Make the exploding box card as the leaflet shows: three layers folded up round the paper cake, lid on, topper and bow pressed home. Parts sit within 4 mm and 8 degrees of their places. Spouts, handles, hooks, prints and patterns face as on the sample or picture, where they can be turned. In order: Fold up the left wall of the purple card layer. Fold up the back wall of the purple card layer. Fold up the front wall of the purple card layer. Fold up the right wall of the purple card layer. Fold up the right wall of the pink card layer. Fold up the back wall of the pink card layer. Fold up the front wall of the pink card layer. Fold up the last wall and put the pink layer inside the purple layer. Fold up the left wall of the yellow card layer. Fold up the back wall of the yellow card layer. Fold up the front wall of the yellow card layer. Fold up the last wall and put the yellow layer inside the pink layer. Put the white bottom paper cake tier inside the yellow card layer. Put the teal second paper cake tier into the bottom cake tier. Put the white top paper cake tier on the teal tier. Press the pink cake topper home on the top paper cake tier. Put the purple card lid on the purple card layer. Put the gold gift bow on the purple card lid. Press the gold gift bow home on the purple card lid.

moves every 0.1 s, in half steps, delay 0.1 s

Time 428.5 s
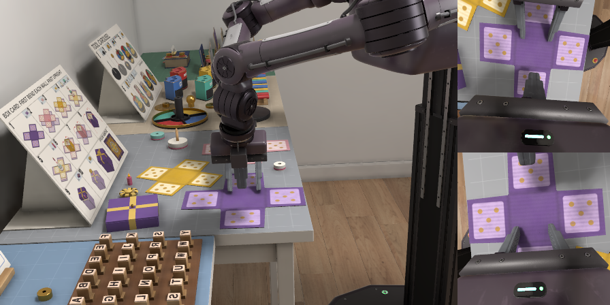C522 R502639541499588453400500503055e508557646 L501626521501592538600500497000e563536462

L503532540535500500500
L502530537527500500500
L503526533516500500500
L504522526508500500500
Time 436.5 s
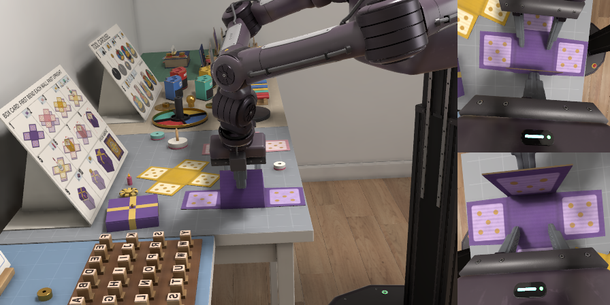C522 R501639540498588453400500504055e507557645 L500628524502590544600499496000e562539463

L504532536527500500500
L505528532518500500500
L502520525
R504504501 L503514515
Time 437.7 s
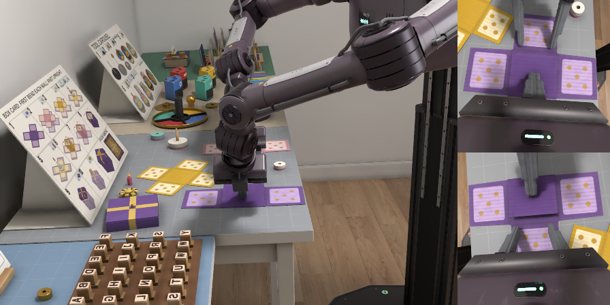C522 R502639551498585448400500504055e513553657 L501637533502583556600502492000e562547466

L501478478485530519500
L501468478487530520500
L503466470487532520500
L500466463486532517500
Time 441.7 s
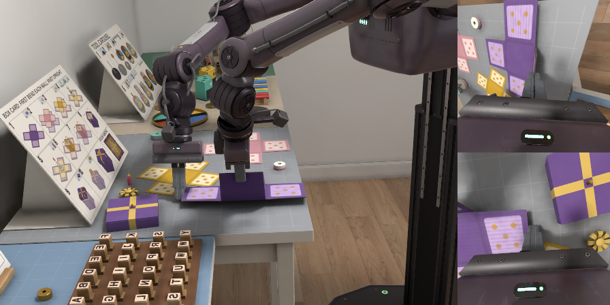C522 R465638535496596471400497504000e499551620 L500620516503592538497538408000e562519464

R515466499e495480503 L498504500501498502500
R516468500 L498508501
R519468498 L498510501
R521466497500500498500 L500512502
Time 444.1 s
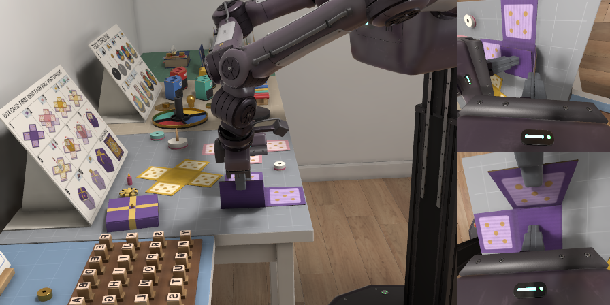C522 R502637533505595471400505502000e501554626 L500624516502592539497539408000e562522464

R481454502
R479450501
R471452501
R458456503
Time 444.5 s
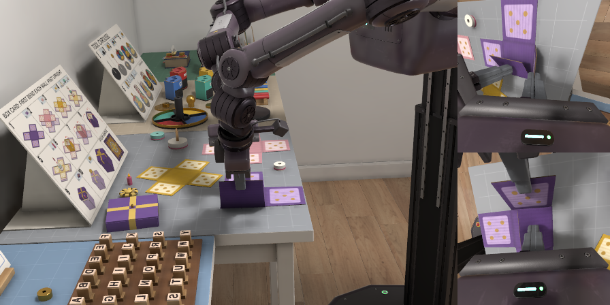C522 R497627534505595470400506502000e500550627 L500624516502592539497539408000e562522464

R448464502
R444472501500500502500
R448482502501500504500
R454490502
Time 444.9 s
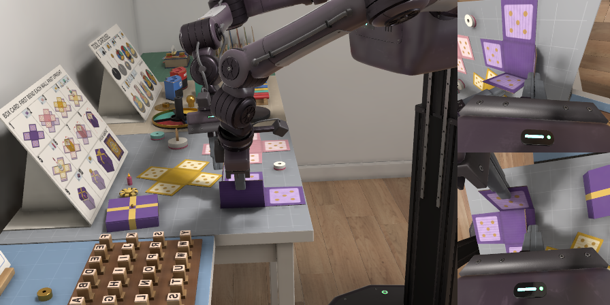C522 R485621534504595470400505502000e499546626 L500624516502592539497539408000e562522464

R473496502
hold
hold
hold
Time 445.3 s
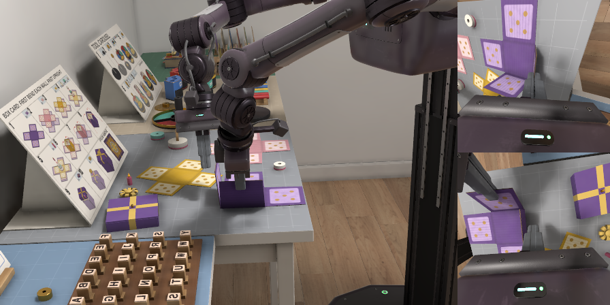C522 R481620534503596471400504502000e498545625 L500624516502592539497539408000e562522464

hold
R504482507
R511468513
R546468513
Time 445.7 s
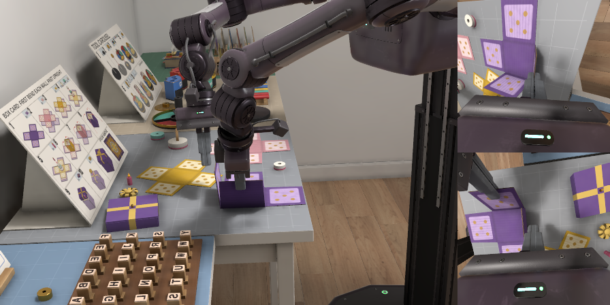C522 R482617535503596471400504502000e498544627 L500624516502592539497539408000e562522464

R584478509500500502500e502496517
R603492505e503504513
R607500500e501508502
R609508499e497494487
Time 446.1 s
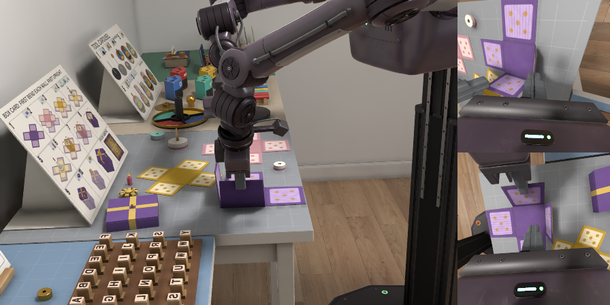C522 R502615537502595470400503502000e499544630 L500624516502592539497539408000e562522464

R606514496500500500500e496498483
R602526493e499516471
R599542490
R591554488
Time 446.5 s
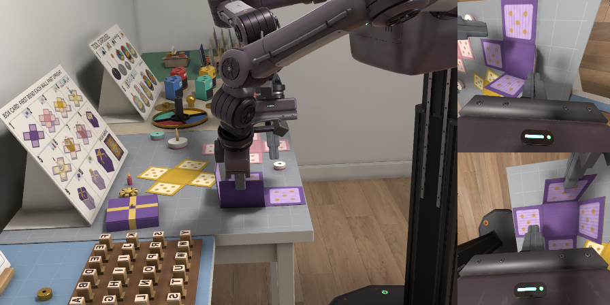C522 R524621535502595470400503502000e499547624 L500624516502592539497539408000e562522464

R583562486
R567564487 L502490500
R547562490 L502482500
R521548497 L502478500
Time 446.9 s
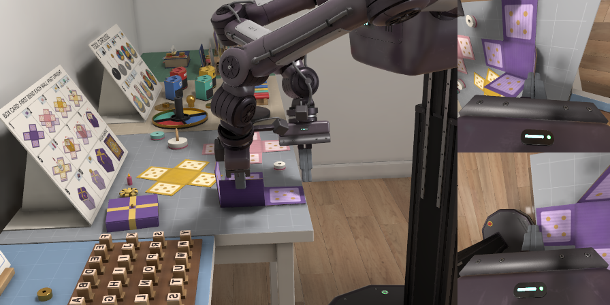C522 R539635532502596470400503502000e501557617 L500622515501592539497539408000e562521463

R502532500 L501480502
R489514502 L501488502
R483500502
R483482502
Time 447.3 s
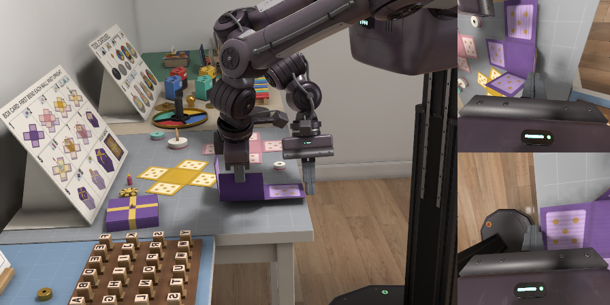C522 R537639532502595470400503502000e502559618 L500620516501592539497539408000e563519463

R489468502
R490464500e492476498 L506504501
R490466500e492476498 L508510502
R486466499 L508514502
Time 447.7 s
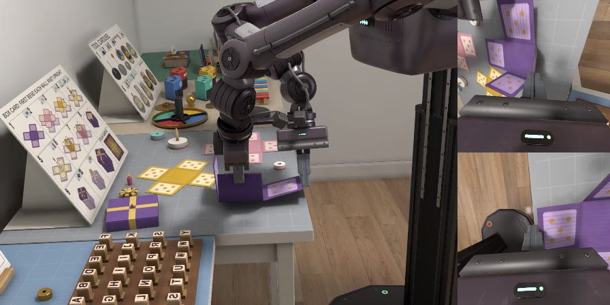C522 R535632532503595470400503502000e501555618 L499621515500592539497539408000e563520463

R484466500 L505514503
R479468501499502504500 L505512503
R475472502500502508500 L505512503
R469476501502502511500
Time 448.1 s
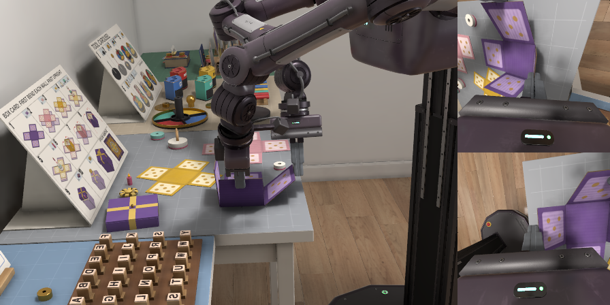C522 R531626533500595470400501503000e499551619 L500624515501592539497539408000e562522463

R465480502501504513500
R454484502499504512500
R448490502499504512500
R444494503501504513500
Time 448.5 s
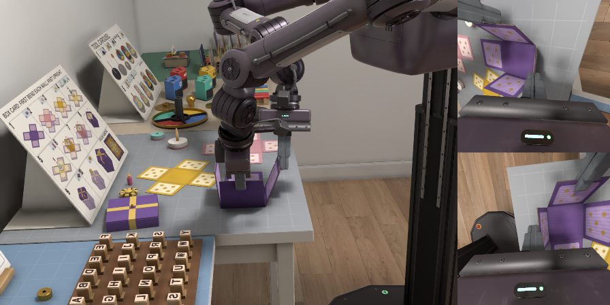C522 R521623533490595471401492506000e499548620 L500624515501592539497539408000e562522464

R444500503502502511500
R446508502500502508500
R450516503500504508500e500496510
R452526503
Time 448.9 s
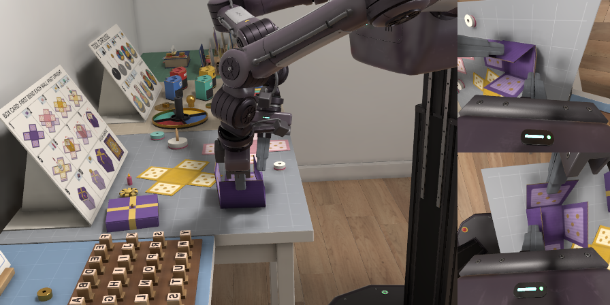C522 R509624533483594472401485508000e498547622 L500624515502592539497539408000e562522464

R456532502 L502500500
R467540503500500502500
R475544502
R485542501
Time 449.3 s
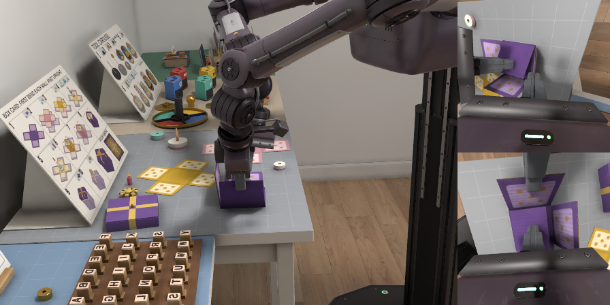C522 R500633533482594472402484508000e499550624 L500624515502592539497539408000e562522464

R494536501
R500520500
R502506500
R508490502
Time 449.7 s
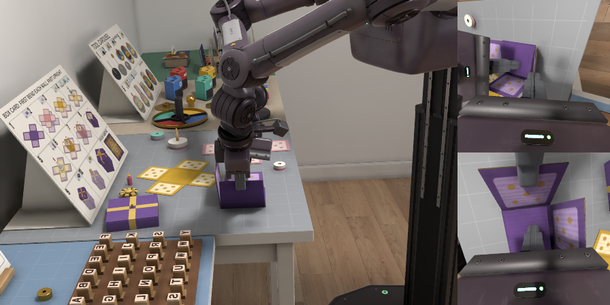C522 R499637533482594471402483508000e500551624 L500624516502592539497539408000e561522464

R516472502501500502500
R521456499499502506500
R527452500e494478488
R535452500
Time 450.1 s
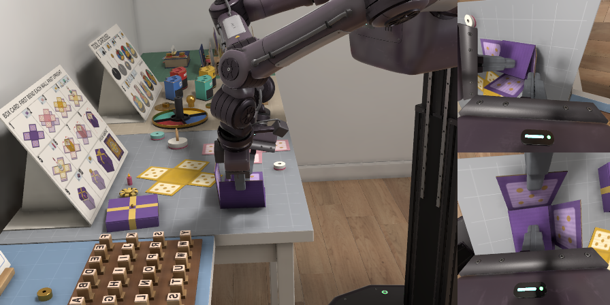C522 R503629534479594471402481509000e499548624 L500624515502592539497539408000e562522464

R544456498500498498500
R554464498501498494500
R560474499500498492500
R558482499500498492500e496486483
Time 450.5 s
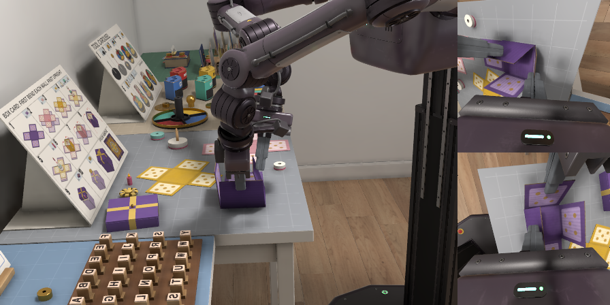C522 R514622533483594471402484508000e498546621 L500624515502592539497539408000e562522464

R550488505500498492500e495476487 L501498502496500501500
R530494540501498494500e498480528 L502496511484500500500
R511500578e505490577 L504492519469500501500
R495500601499498498500 L504492528461500501500e461466561
